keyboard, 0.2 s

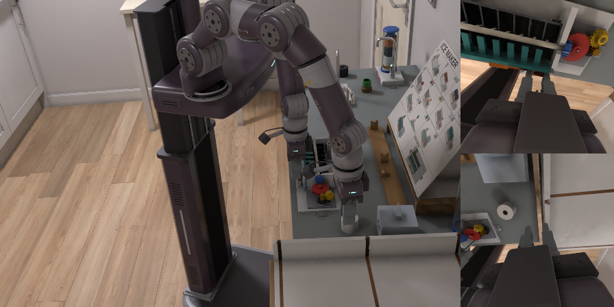R 188 871 999, 1 100 1, 5 1 -100, 22. L 90 933 1279, -2 100 2, -4 2 -100, 22. Base. Camera 993, -6 55 83, 99 11 0

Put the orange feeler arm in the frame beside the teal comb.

L> f4 x22
